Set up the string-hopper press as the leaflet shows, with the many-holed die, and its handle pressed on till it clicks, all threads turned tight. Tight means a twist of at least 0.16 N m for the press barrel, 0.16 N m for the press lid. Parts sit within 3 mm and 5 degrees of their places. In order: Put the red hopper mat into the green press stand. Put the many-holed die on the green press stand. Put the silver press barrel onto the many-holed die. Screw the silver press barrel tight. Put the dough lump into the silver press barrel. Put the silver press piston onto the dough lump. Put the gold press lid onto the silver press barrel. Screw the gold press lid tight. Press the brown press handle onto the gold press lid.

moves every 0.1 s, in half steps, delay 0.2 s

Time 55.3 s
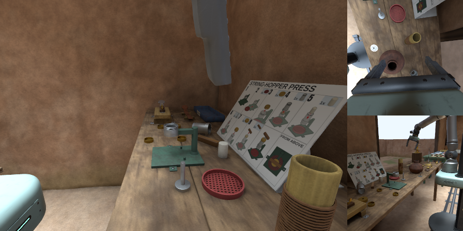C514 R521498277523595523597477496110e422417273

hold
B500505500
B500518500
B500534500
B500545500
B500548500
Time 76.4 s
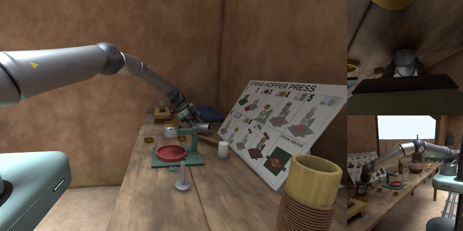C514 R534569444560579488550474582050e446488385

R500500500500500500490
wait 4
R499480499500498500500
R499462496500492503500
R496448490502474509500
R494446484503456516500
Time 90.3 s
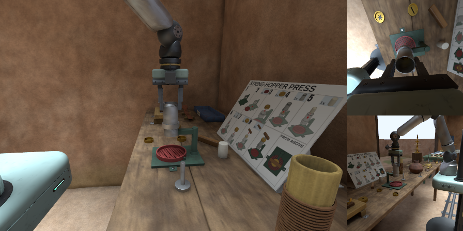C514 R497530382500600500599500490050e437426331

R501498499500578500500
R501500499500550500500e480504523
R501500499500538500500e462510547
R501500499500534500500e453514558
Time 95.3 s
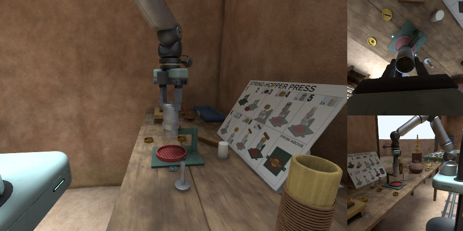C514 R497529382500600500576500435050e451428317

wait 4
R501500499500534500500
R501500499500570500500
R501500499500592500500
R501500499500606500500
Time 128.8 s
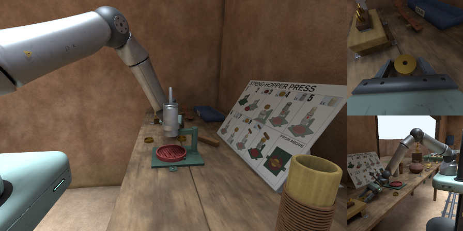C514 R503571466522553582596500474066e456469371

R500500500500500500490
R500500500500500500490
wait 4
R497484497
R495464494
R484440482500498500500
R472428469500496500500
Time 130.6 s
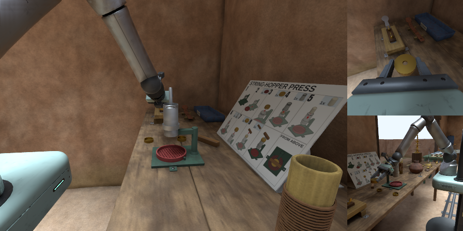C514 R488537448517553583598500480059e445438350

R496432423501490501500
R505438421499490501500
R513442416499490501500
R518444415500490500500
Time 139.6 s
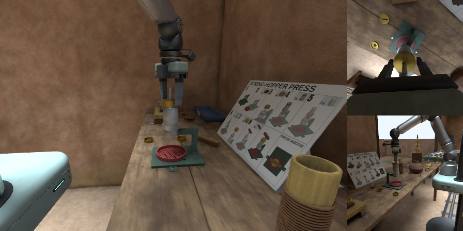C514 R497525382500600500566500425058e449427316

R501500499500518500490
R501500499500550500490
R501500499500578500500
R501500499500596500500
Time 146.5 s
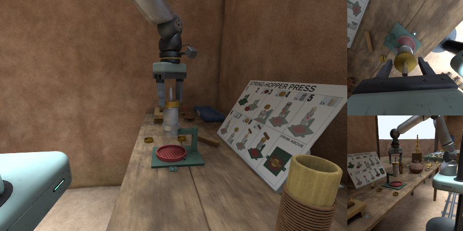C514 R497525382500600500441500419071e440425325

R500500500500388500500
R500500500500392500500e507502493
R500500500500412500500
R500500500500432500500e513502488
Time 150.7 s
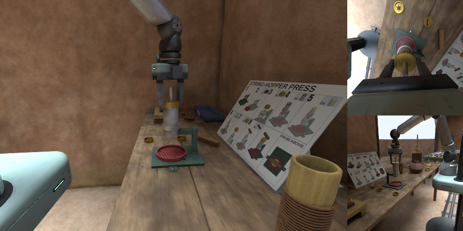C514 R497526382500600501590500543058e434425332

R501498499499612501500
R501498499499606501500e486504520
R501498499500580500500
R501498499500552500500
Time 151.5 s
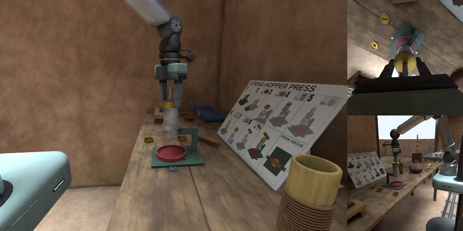C514 R497526382500600500561500421058e427427341

R501498499500508500500
hold
hold
hold
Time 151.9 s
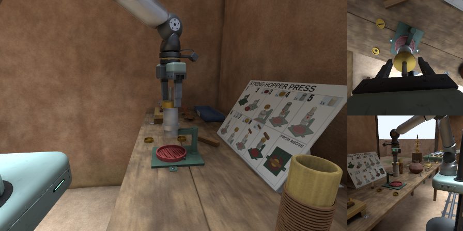C514 R497525382500600500551500414071e423429346

hold
R500500500500466500500
R500500500500432500500
R500500500501410501500
R499500501500396500500
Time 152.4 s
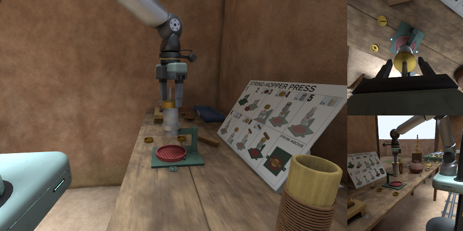C514 R497525382500600500565500424071e424429345

R500500500500390500500
R500500500500388500500
R500500500500388500500
R500500500500388500500
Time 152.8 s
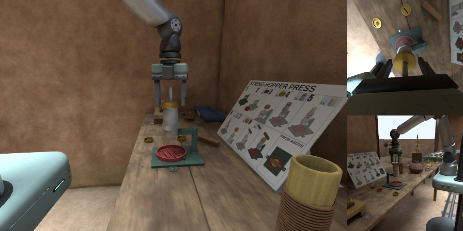C514 R497526382500600500600500493071e427427341

R500498500500390500500
R500498500500390500500
R500500500499390501500e509498492
R500502500499390501500
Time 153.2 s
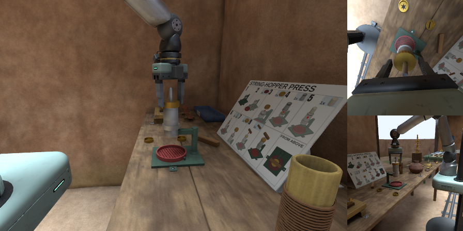C514 R497525382501600500571500570071e431426336

R499500501501388501500
R501500499501388501500
R500500500500388500500
R499500501500390500500
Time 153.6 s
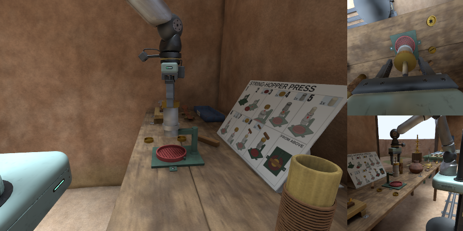C514 R497525382500600500494500600071e433426334

R500498500500390500500
R501500499500388500500
R500500500500388500500
R500500500500390500500
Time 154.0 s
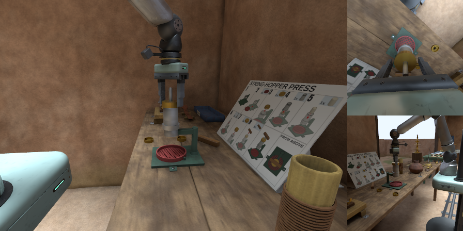C514 R497525382500600500421500562071e436425330

R500500500500390500500e505500493
R500500500500388500500
R499500501500388500500
R501500499500390500500
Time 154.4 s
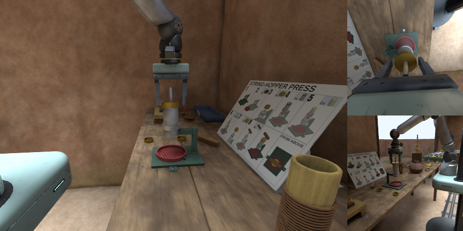C514 R497525382500600500404500471071e438425328

R501500499500390500500
R500500500500388500500
R500500500500388500500
R500500500500388500500
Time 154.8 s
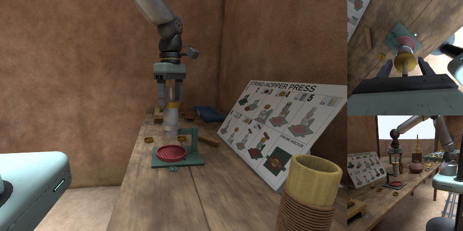C514 R497525382500600500449500414071e440425325

R500500500500390500500
R500500500500392500500
R500500500501408501500e506500495
R500500500501428501500e509502492
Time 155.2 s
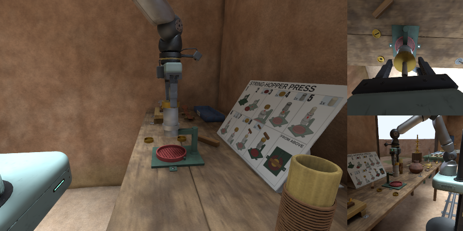C514 R497525382500600500531500405071e443426323

R499502501500450500500e525506477
R500502500500472500460e533508468
R501500499500488500460
R500498500500496500460
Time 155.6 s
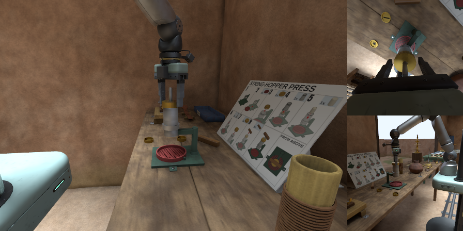C514 R497526382500600500573500432071e448427318

R501498499500500500490
R501498499500500500490
R501498499500500500490
hold
hold
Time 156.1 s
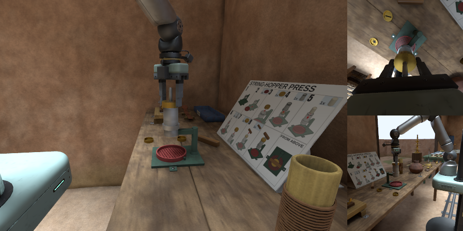C514 R497526382500600500575500433058e449427317

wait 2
R501498499500534500500
R501498499500570500500
R501498499499594499500
R501498499499606499500
R501498499500610500500
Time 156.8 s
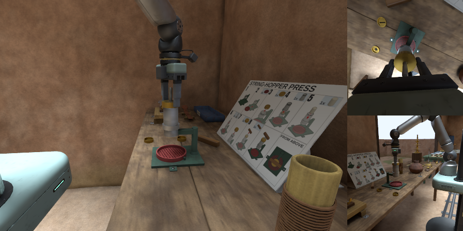C514 R497526382500600500548500412058e448427318

R501498499500612500500
R501498499499612499500
R501498499500612500500
R501498499500612500500
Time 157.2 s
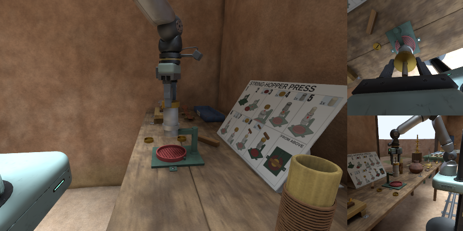C514 R497526382500600500466500406058e445426321

R501498499499612501500
R501498499499610501500
R501498499499610501500
R501498499499612501500
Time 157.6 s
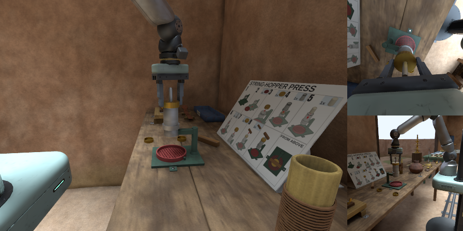C514 R497526382500600500404500473058e442425324

R501498499499612501500
R501498499499612501500
R501498499500612500500
R501498499500612500500
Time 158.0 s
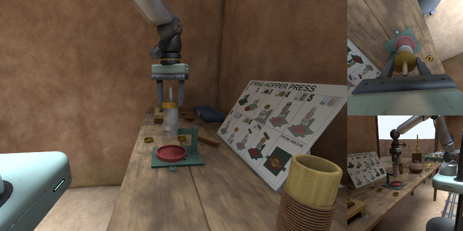C514 R497526382500600500411500546058e440425326

R501498499500612500500
R501498499500610500500
R501498499500610500500
R501498499500612500500
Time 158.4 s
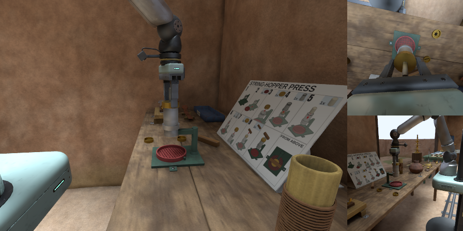C514 R497526382500600500486500599058e437425329

R501498499500612500500
R501498499500612500500
R501498499500612500500
R501498499500612500500e483502517
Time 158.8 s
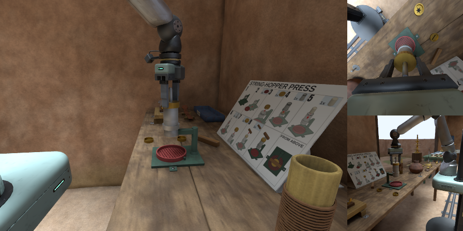C514 R497526382500600500557500582058e436426331

R501498499500608500500
R501498499500598500500
R501498499500584500500
R501498499500568500500
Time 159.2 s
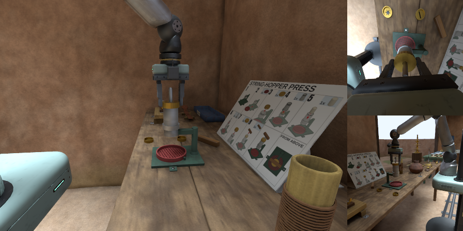C514 R497526382500600500599500514058e433426334

R501498499500560500500
R503498500500554500500
R503500500500548500500
R501500499500548500500
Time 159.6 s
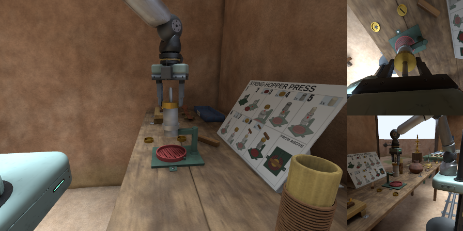C514 R497526382500600500595500468059e431426336

R501500499500542500500
R501500499500528500500
hold
hold
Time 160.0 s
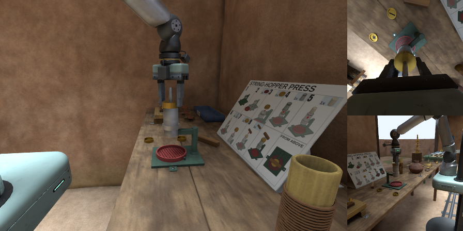C514 R497526382500600500582500442059e430426337

R503500500500502500515
hold
hold
hold
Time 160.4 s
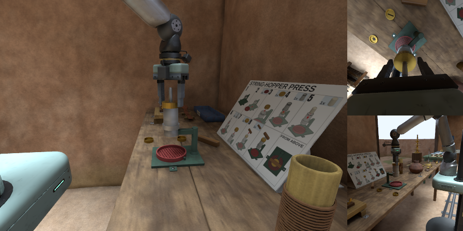C514 R498526382500600500580500440074e430427337

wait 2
R499478499
R501452501500498500500
R515438511503486497500
R533442522507468496496
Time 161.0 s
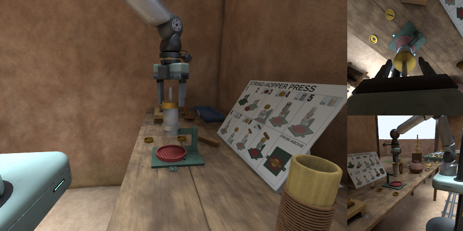C514 R497524382500600500580500440073e429426337

R555474534512444495500
R572514545516426494495
R575544548520418495500
R568558541523416498500
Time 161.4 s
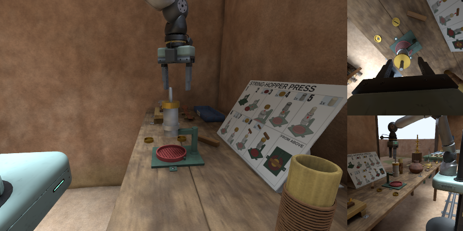C514 R504513387502600506592500461069e432426336

R562568536521424500500
R555576534518434502497
R548580533517446507500
R546582531515456508500
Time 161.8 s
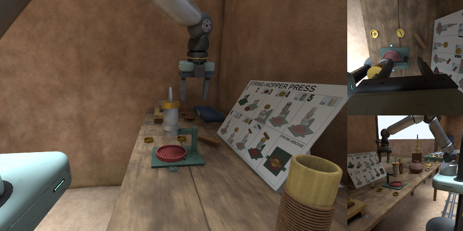C514 R520525396495598520598500521067e449436341

R544584528514466506500
R542584527512474505497
R542584527511478506500
R538582525511482506500
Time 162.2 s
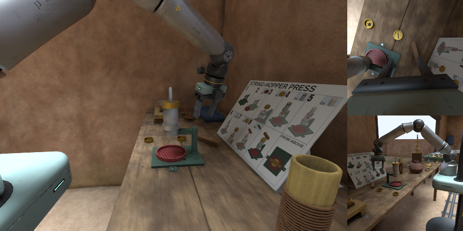C514 R530543403482595527584501554064e469452345

R529564517508488506500
R521540511505494503500
R509520508
hold
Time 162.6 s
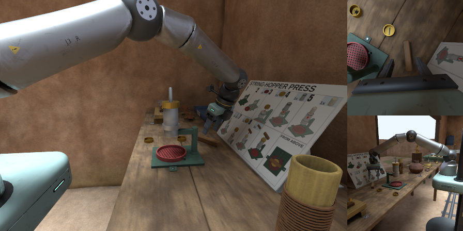C514 R538560408473591531576501565061e482472347

R500498500500500500500
hold
hold
R488508511500498500495
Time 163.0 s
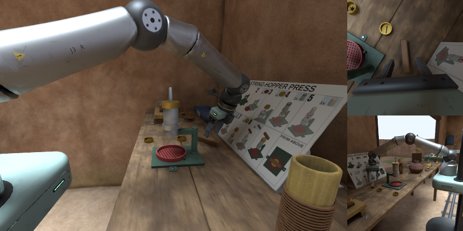C514 R539562409472591532575500566061e483475347

R477516523500498500487
R474524528
R477528528500498500493
R483532520
